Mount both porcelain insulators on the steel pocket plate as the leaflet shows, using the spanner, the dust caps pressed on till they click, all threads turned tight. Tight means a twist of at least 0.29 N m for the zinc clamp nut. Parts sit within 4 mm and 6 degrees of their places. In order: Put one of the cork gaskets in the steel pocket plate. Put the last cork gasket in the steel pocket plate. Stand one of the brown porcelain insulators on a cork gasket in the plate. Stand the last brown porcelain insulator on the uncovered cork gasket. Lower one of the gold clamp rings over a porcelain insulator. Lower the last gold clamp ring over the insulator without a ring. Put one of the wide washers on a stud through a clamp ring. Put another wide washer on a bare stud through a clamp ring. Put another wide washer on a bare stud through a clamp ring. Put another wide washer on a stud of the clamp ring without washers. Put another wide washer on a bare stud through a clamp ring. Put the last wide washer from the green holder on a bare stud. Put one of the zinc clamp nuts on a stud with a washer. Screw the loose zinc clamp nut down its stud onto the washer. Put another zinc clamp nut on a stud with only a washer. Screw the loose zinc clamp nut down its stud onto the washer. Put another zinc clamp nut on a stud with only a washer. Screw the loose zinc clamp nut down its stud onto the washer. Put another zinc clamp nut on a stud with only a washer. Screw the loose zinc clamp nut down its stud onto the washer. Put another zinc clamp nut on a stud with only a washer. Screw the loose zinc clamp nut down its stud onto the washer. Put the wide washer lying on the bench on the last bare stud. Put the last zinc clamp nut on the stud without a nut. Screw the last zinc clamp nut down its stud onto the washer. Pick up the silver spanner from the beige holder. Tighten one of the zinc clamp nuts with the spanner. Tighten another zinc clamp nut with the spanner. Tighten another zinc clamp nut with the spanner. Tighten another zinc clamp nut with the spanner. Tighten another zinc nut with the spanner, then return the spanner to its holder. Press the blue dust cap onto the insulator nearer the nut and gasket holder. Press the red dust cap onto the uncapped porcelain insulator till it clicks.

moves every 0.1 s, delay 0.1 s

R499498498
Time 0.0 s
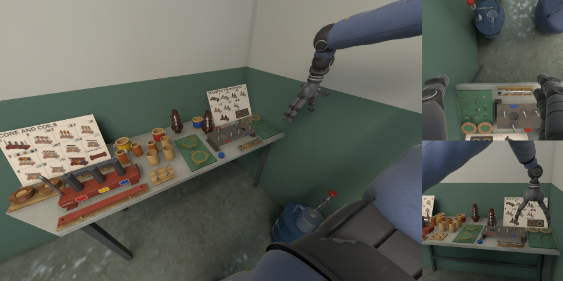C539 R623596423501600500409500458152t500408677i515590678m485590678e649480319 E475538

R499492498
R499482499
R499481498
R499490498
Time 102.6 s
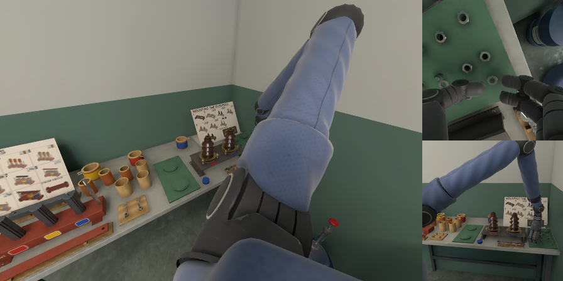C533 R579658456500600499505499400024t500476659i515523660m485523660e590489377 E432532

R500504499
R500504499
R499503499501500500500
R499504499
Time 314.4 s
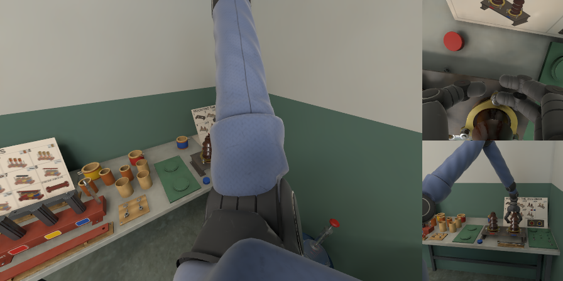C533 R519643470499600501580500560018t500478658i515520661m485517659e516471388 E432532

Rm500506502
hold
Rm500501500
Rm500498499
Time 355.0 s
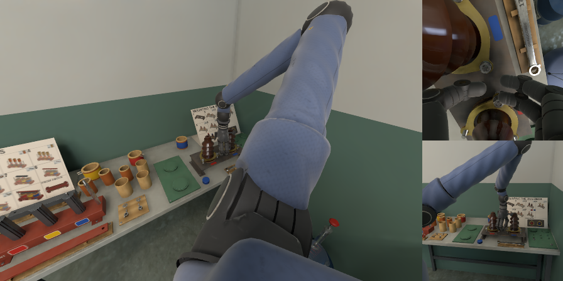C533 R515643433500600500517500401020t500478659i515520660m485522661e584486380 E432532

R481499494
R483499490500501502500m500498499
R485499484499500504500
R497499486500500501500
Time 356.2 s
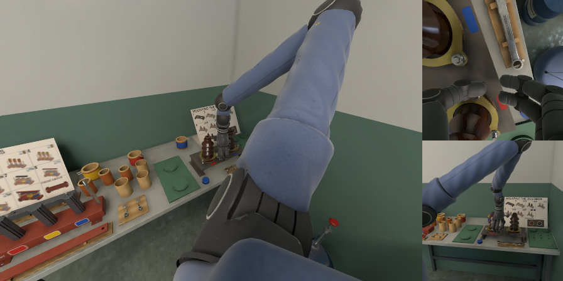C533 R518643424500600500517500401017t500481657i515520660m485521660e587483376 E432532

R506499531t500497501
R501499527500500500500
R496499514
R491498500
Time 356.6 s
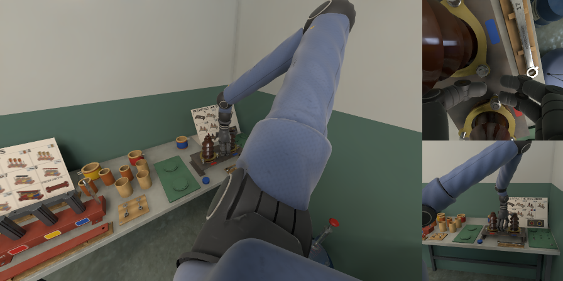C533 R519643435500600499517499401019t500479658i515520660m485521660e585486379 E432532

R488497491
R485498491
R482499495
R487499495
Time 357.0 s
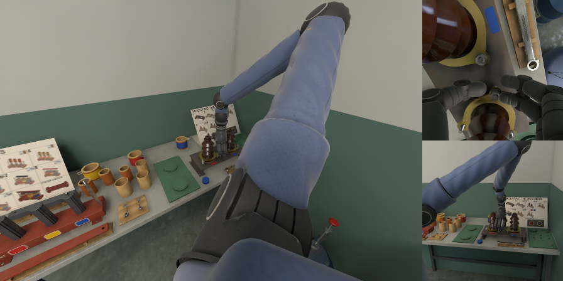C533 R513643432500600500517500401020t500478658i515520660m485522660e583487382 E432532

R492500492
R497499492
R499498496
hold
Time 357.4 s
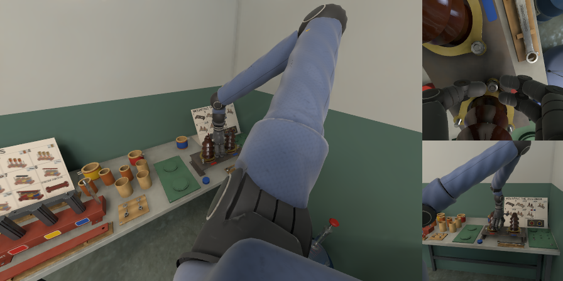C533 R511643430500600500517500401020t500478658i515520660m485521660e583487382 E432532

hold
R496498494500500503500
R493498490499500504500
R501498493500500501500
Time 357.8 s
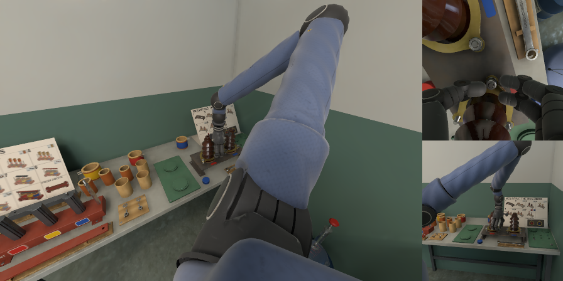C533 R509643428497600499516500401021t500477659i515520660m485521660e585487381 E432532

R509499496501500497500
R514500495
R516500491t500503499
R513501485t500505499
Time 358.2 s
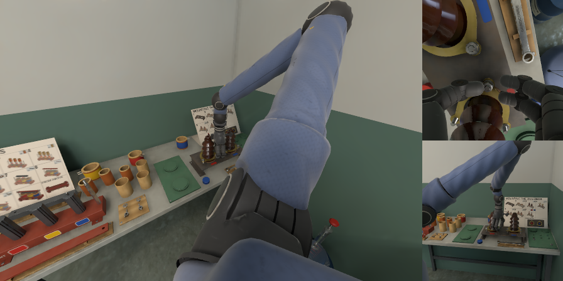C533 R513642427499600501517501401026t500472660i515520660m485521660e586485378 E432532

R508500482t500508498
R508500488t500511496
R511499500t500508497
R512499519t500501499
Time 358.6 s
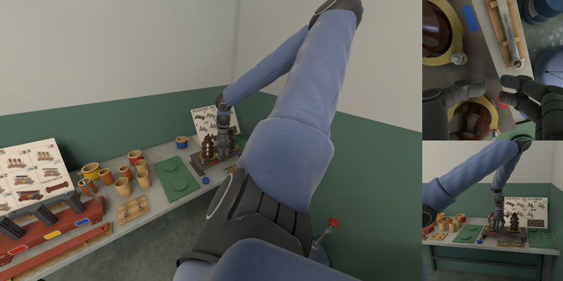C532 R518643426499600500516501401016t500481657i515520660m485521660e587484376 E432532

R507499531t500498501
R501499527t500497501
R496499514
R491498500
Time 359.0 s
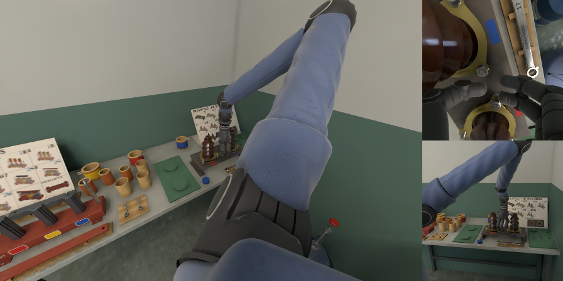C533 R518643435499600500517500401019t500479658i515520660m485521660e585486379 E432532

R488497490
R485498491
R482499495500500500500
R487499495
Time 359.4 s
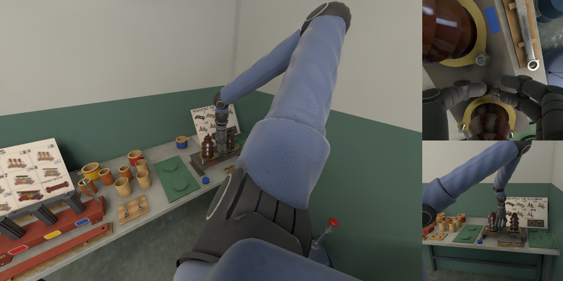C533 R513643433500600500517500401020t500479658i515520660m485522660e583487382 E432532

R491500492
R496499492
R500498496
hold
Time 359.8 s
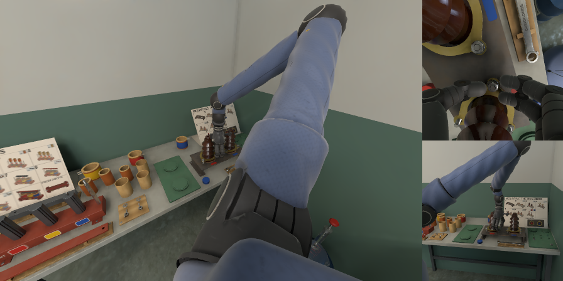C533 R511643430500600500516500401019t500479658i515520660m485521660e583487382 E432532

hold
R500494499t500497500i500502500m500502500
R501487499
R506473500
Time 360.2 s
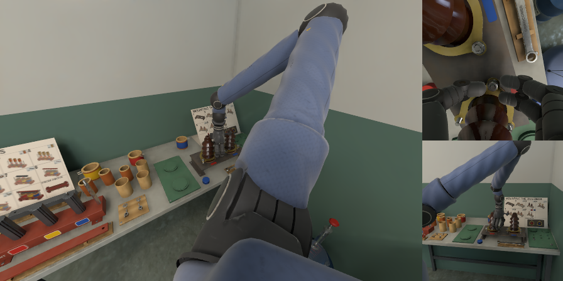C533 R511639430500600500517500401023t500476658i515522660m485522660e583486380 E432532

R513460502
R523448504
R530442506
R532441508
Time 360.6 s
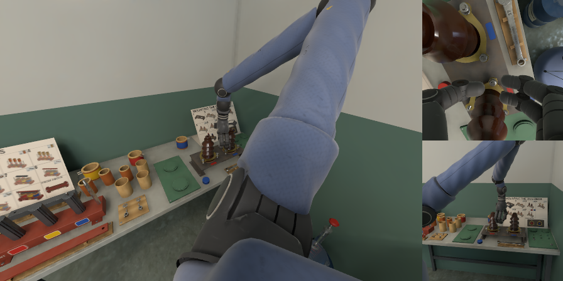C533 R522617433500600500516500401024t500476658i515522660m485523660e588473366 E432532

R535445510500502500500
R544456515500514500500
R554471518499527500500
R559486521499535500500
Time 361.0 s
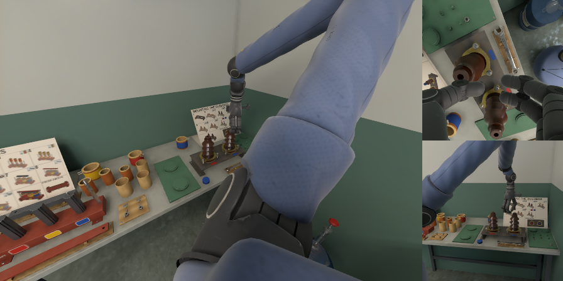C532 R543600441499600500488500401024t500476658i515522660m485523660e594465352 E432532

R562497523499540499500
R561507523500542499500
R558517522501543499500
R550531521501543499500
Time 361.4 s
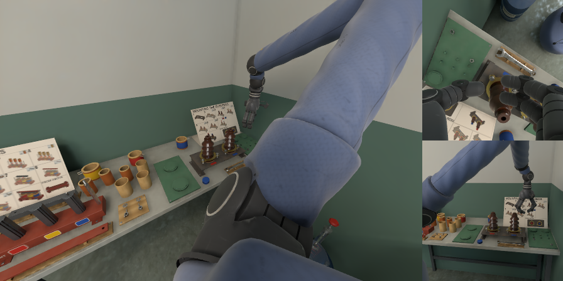C533 R566604450498600500436499423024t500476658i515522660m485523660e604474351 E432532

R543543519501543499500
R538551518501542499500
R537553518502542498500
R536552518502541498500
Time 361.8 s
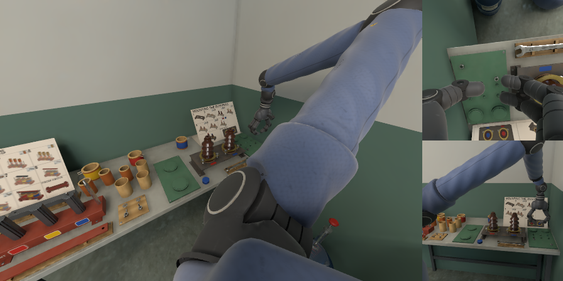C533 R584625459499600501403499477024t500476658i515522660m485523660e613492358 E432532

R536552518502541498500
R536552518502541498500
R533550517502539498500
R525538513501530498500
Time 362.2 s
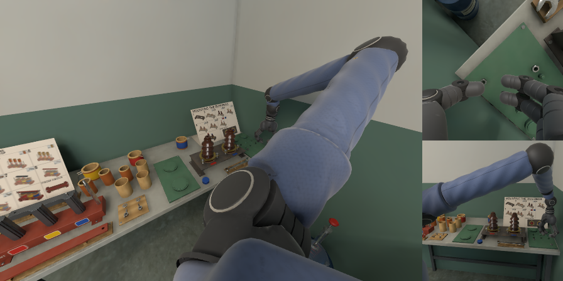C533 R600648467502600502408501539024t500476658i515522660m485523660e618511366 E432532

R515524508501519498500
R507511504501510498500
hold
R499498499501500499500
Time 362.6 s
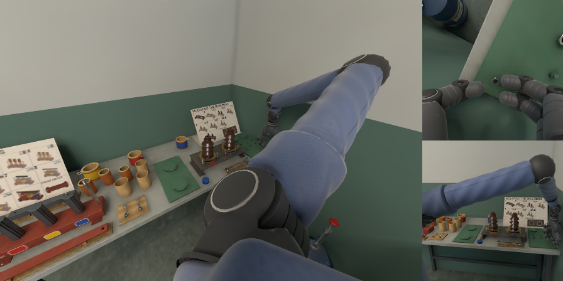C533 R605655469504600502417502555024t500476658i515522660m485523660e618517369 E432532

hold
R499500500
R498502501
R498503502
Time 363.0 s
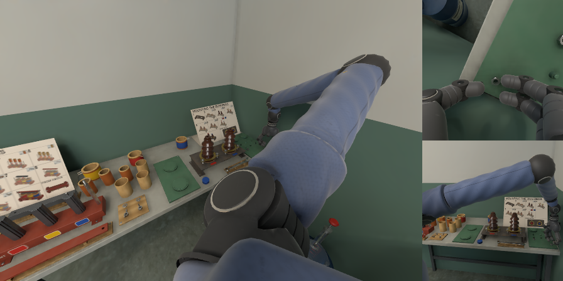C533 R605656470504600503416502555024t500476658i515522660m485523660e618517369 E432532

R498503501
R498503500
R498503500
R499504500500499499500
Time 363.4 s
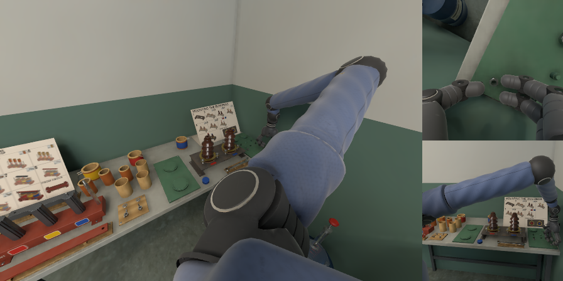C533 R604658471504600503416502555024t500476658i515522660m485523660e617518370 E432532

R499505500
R498504499
R498504499
R499504500
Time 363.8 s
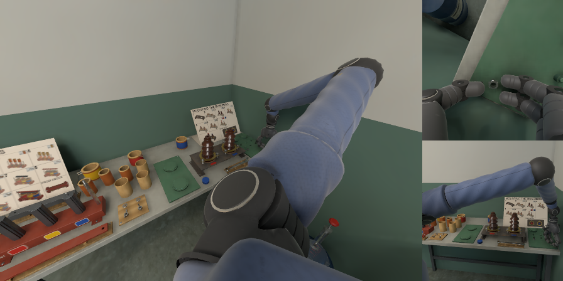C533 R604661471505600502416503554024t500476658i515522660m485523660e617519371 E432532

R499504500
R499504499
R499504499
R499497499
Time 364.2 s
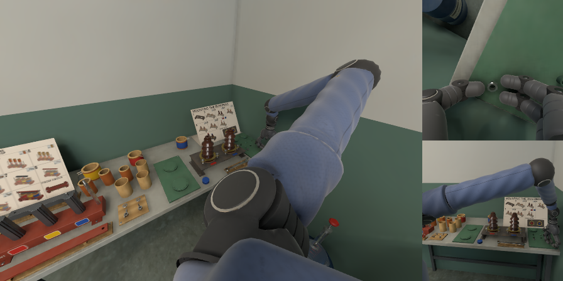C533 R604662471504600503416502554024t500476658i515522659m485522660e617521372 E432532

Ri500501502
hold
hold
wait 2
Rt500505500i500495499m500495500
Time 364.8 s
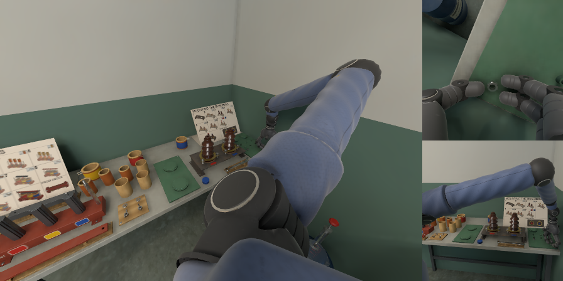C533 R604662471505600503416502554024t500476658i515522660m485522660e616520372 E432532

Ri500495499
Rt500505500i500495500m500495500
Rt500503500i500495500m500495500
Rt500503500i500496500m500495500
